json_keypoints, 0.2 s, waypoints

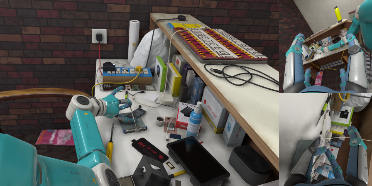R 576 -532 51, 53 -79 -31, -35 -54 77, 0, tips 0 -4 121, 75 0 122, 0 7 122, -65 0 126. L 339 61 346, 8 -99 -7, -95 -10 31, 126, tips 0 73 123, 73 0 123, 0 -73 123, -73 0 123. Camera -131 -443 528, 85 -16 -51, -14 -99 7
{"right": {"points": [512.0, -438.0, 88.9, 579.3, -527.1, 43.8, 572.4, -537.9, 59.1], "thumb": [0.0, -4.0, 120.6], "index": [75.1, 0.0, 121.8], "middle": [0.0, 6.6, 122.1], "ring": [-64.9, 0.0, 125.7]}, "left": {"points": [328.9, 180.1, 353.9, 269.7, 53.5, 368.0, 407.9, 68.1, 323.0], "thumb": [0.0, 72.7, 123.1], "index": [72.8, 0.0, 123.1], "middle": [0.0, -72.8, 123.1], "ring": [-72.8, 0.0, 123.1]}}

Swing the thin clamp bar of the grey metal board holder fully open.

{"right": {"points": [518.0, -435.3, 89.4, 582.1, -526.5, 43.9, 574.6, -537.2, 59.1], "thumb": [0.0, 17.4, 102.6], "index": [75.2, 0.0, 121.7], "middle": [0.0, -26.2, 89.6], "ring": [-75.7, 0.0, 122.0]}, "left": {"points": [329.0, 180.3, 353.8, 269.7, 53.7, 367.9, 408.0, 68.2, 322.9]}}
